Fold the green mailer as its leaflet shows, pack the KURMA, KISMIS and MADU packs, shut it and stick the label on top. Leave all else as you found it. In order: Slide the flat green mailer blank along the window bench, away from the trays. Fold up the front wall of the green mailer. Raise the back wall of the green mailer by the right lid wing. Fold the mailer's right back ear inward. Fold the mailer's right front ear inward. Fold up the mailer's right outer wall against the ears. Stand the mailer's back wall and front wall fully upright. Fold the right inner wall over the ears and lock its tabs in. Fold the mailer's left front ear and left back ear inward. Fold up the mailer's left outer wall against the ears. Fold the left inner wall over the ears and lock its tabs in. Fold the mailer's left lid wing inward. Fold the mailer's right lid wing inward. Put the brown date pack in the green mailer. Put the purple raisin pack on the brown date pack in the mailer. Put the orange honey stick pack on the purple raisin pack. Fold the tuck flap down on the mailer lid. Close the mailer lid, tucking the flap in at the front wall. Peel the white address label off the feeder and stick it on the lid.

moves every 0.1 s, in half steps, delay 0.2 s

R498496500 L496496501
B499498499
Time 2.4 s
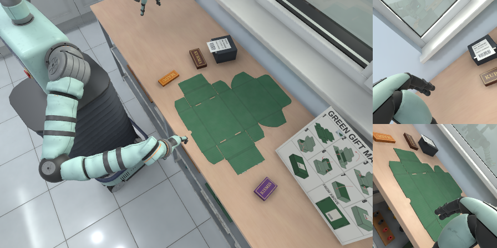C562 R480718339500600500571500570081t513490603i518589604m503590605e394674308 L451680496500600500429500430081t513510603i518411604m503411605e373607512

L498498500 B497492498
B495483496
B492474493
B489467491
B487460489
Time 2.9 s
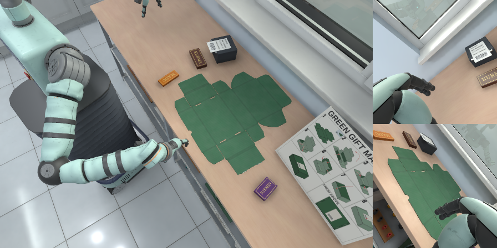C562 R481718334500600500572500569081t513490603i518589604m503590605e395674304 L454680492500600499428500430081t513510603i518411604m503411605e376607508

B485454487
B483448486
B481444485
R498498498 L498496498 B480440483
B479438482
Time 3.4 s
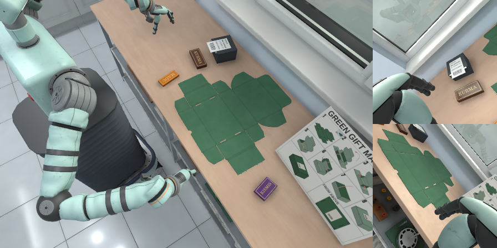C562 R489718304500600500575500566081t513490603i518589604m503590605e400674280 L470680462500600500425500434081t513510603i518411604m503411605e391607485

B478436482
B478436483
B479436483
B480438483
B480442484
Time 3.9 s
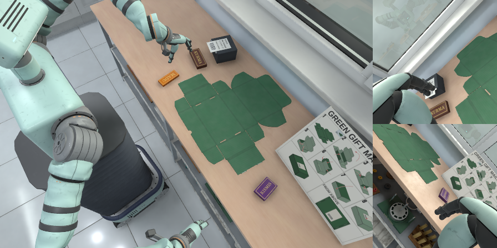C562 R497719260500600500580500561081t513490603i518589604m503590605e406674244 L488679420500600500421500439081t513510603i518411604m503411605e410607449

B482446485
B484450486
B485456488
B487463490
B490470492
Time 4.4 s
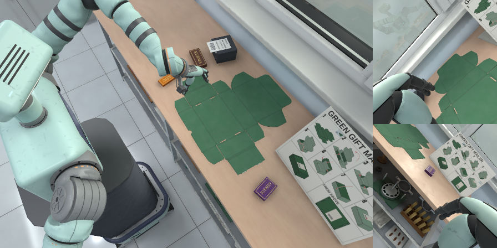C562 R501718223500600500583500556081t513490603i518589604m503590605e410674211 L502679382500600500417500444081t513510603i518411604m503411605e426607416

B493478494
B496486496
hold
hold
hold
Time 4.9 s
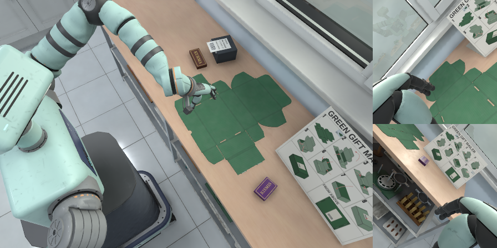C562 R502719207500600500584500554081t513490603i518589604m503590605e411674195 L507679366500600500416500446081t513510603i518411604m503411605e433607400

hold
hold
hold
hold
hold
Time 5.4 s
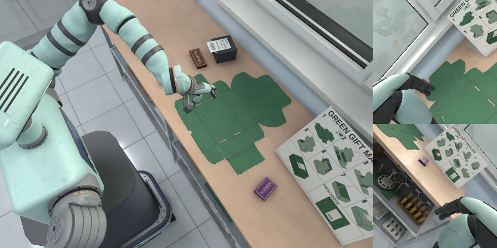C562 R502718208500600500584500554081t513490603i518589604m503590605e411674195 L507679367500600500416500446081t513510603i518411604m503411605e434607399

hold
hold
hold
R498508500e503486491 L498508500e505518505
R498524500e504476487 L498526500e509542515
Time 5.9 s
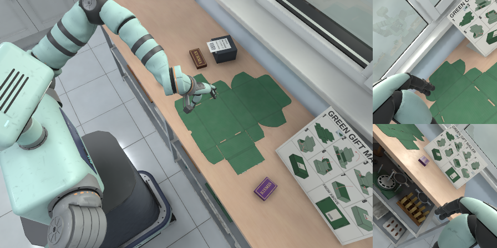C562 R502718208500600500584500554081t513490603i518589604m503590605e411674195 L507679367500600500416500446081t513510603i518411604m503411605e434607399

R498534500e506488491 L500540502e511556518
R498536502e506502497 L500540502e511554516
R498530502500500500500e506506499 L498528500e509544515
R498514500e504498499 L494510499e504526511
Re502492498 L494496499
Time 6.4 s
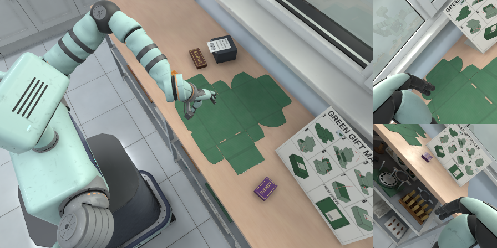C562 R502727208499600500584501554081t513490603i518589604m503590605e412671193 L507689367500600500416500446081t513510603i518411604m503411605e436618403

hold
hold
hold
hold
Lt500501500i500498500
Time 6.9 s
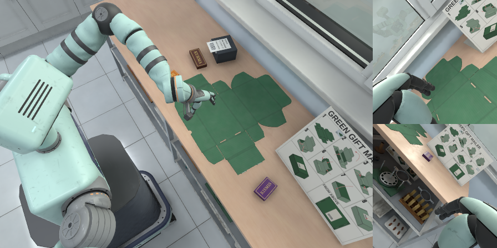C562 R502728208499600500584500554081t513490603i518589604m503590605e413671193 L507689367500600500416500446081t513510603i518411604m503411605e436621404

Lt500507497i500492496m500495498
Lt500513493i500486493m500489494
Lt499517489i500482487m500483488
Lt499514489i500485489m500487490
Lt499509492i500491492m500491493
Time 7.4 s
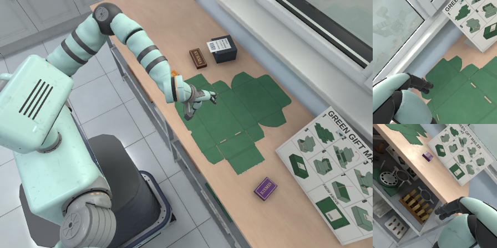C562 R502728208499600500584501554081t513490603i518589604m503590605e413671193 L507689367500600500416500446081t513519599i518403601m503403602e436621404

Li500495495m500494495
Lt501502498
hold
Rt500499500i500502500
Rt500493497i500508496m500505498
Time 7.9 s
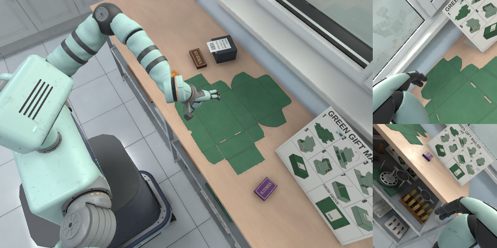C562 R502728208499600500584501554081t513490603i518589604m503590605e413671193 L507689367500600500416500446081t512531590i518390590m503390591e436621404

Rt499487493i500515491m500512493
Rt500483488i500518488m500514490
Rt499486489i500516488m500513490
Rt499491492i500509492m500511491
Rt500496496i500505494
Rt501498498
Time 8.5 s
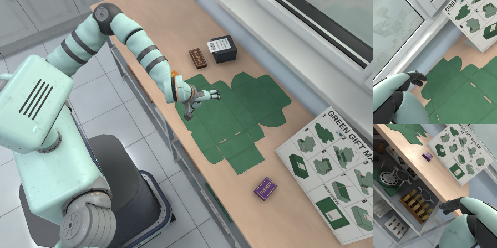C562 R502728208499600500584501554081t512473593i518605596m503603596e413671193 L507689367500600500416500446081t513531589i518390589m503390591e436621404

hold
L498496498
L505494493500506498500e507516503
L518488485497514496500e510532510
L531480482497520494500e511544516
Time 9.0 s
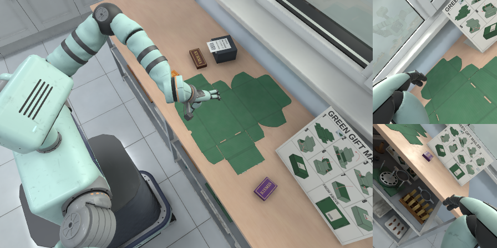C562 R502728208499600500584501554081t512469589i518610590m503610591e413671193 L507689367500600500415500447081t513531589i518390589m503390591e436621404

Re504500499 L544472486496524491500e514564522
L551466501496526489500e515584526
L556464529496522487500e509598529
L557470567496514487500e501608530
L548488611498504488500e493618530
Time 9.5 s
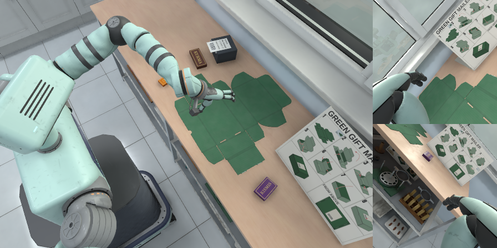C562 R502728208499600500584501554081t512469589i518610590m503610591e413671193 L520682365506600497406505465081t513531589i518390589m503390591e439636409

L533516653499496494500e483622527
L508550683501488504500e471620521
L480584695502484512500e464616517
L452608689501484518500e457606512
L431620669500484524500e457592508
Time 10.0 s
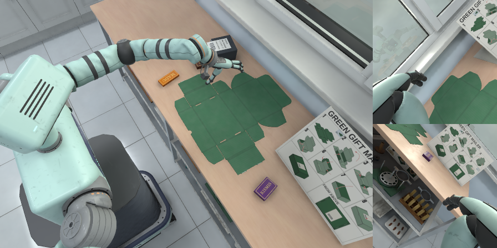C562 R502728208499600500584501554081t512469589i518610590m503610591e413671193 L528688403508600495407506464081t513531589i518390589m503390591e436667417

L421618638500486524500e460576503
L425600601500490520500e465558500
L441570565499492516500e475536498
L467536532e489518498
L488510510
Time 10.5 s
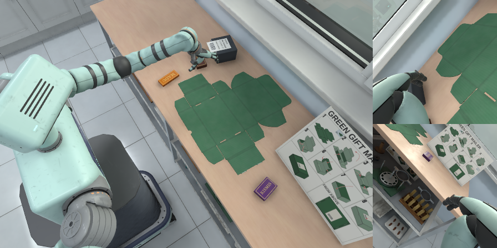C562 R502728208499600500584501554081t512469589i518610590m503610591e413671193 L509718441489599492412487454081t513531589i518390589m503390591e425690419

L496498501502500502500
hold
L498496500500500500500
R503496518t500504504i500494504m500496504e502514502
R518494556t500509508i500489508m500490508e516534501
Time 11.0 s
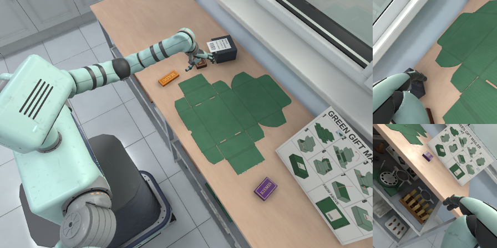C562 R502728208499600500584501554081t512469589i518610590m503610591e413671193 L507721443486599493413484453081t513531589i518390589m503390591e423692419

R532490588498502502500t500511509i500488509m500489509e537556504
R538490597t500509506i500489508m500488508e553556503
R538490597498502502500t500506503i500488507m500488507e564534497
R536490599t500504502i500494503m500495503
R536490599500500502500t500504502i500494503m500495502
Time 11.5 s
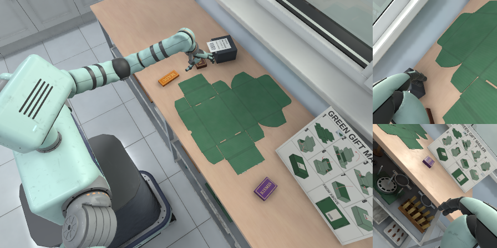C562 R510727227498600499585503553081t512480598i518597600m503598601e420681193 L507721443486599493413484453081t513531589i518390589m503390591e423692419

R536490597500500502500t500505503m500496502
R536490597498502502500t500506503i500498501m500499500
R536490597t500509502i500492502m500495501e610498515
R536492597500502502500t500502501i500499501m500499501e612498525
R536492599t500509502i500497501m500498501e614496535
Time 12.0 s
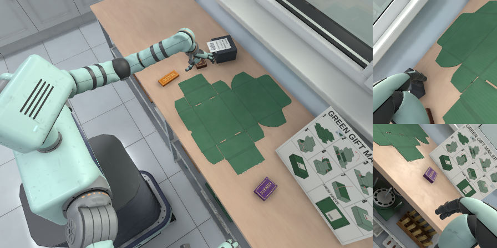C562 R520726254495600497585506552081t512487602i518589604m503591604e446681192 L507721443486599493413484453081t513531589i518390589m503390591e423692419

R536490597500500502500t500498500i500503499m500501500e614492545
R536490597500502502500e609496556
R536490597500502502500m500501500e599514566
R536490597500500502500e591528577
R536490597500500502500e580538585
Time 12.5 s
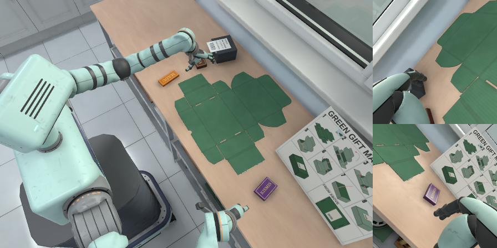C562 R531724282493600495586508550081t512490603i517585606m503589605e477679203 L507721443486599493413484453081t513531589i518390589m503390591e423692419

R536490599500502502500
R536492601501502504500
R534492602
R534490602500500502500
R534492600498500502500
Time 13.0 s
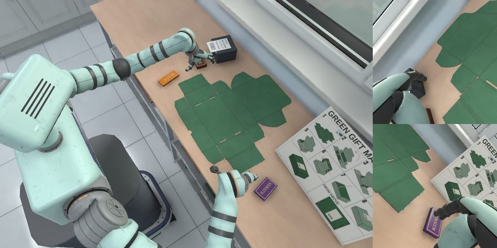C562 R542723309490599494587511549081t512489603i517585605m503590605e499687227 L507721443486599493413484453081t513531589i518390589m503390591e423693419

R534494600
R534492600500500502500
R534492600501500504500
R534492602500500502500
R526494587500500502500
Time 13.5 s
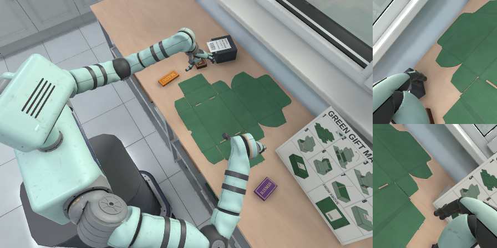C562 R552721336488599493587514547081t512489603i517586605m503590605e510690257 L507721443486599493413484453081t513531589i518390589m503390591e423693419

R510496545
R498498511
hold
hold
hold
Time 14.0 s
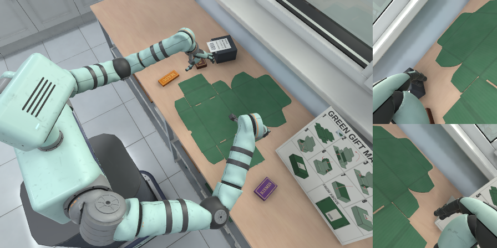C562 R557720350487599492587515547081t512489603i517586605m503590605e512687276 L507721444486599493413484453081t513531589i518390589m503390591e423693419

hold
R496498501
R496496501
hold
hold
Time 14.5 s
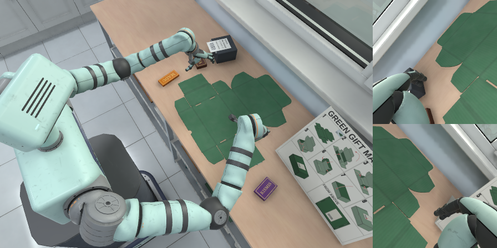C562 R557720350486599493587515547081t512489603i517586605m503590605e511687276 L507721444486599493413484453081t513531589i518390589m503390591e423693419

R502526502 L504526499t500499501i500502502m500501502
R509554505 L509554503t500493506i500507506m500507506
R513564504 L511562504t500489509i500512509m500512509
R513564504 L513562506t500489508i500512509m500512509
R511562504 L511562504i500512508m500512508
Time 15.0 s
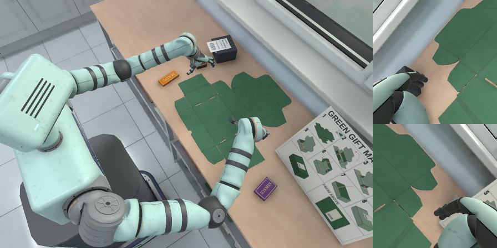C562 R558728351486599493587516547081t512489603i517586605m503590605e510689277 L508729444486599492413484453081t513528593i518394593m503393594e423694418

R509562505 L509560503t500496502i500511506m500511506
R507562503 L506560501t500496502i500507504m500506503
R502560502 L502558500t500495502i500504502m500504502
R496540499 L496540499t500494503i500502501
R491518495 L491518494t500499500i500504502m500502501
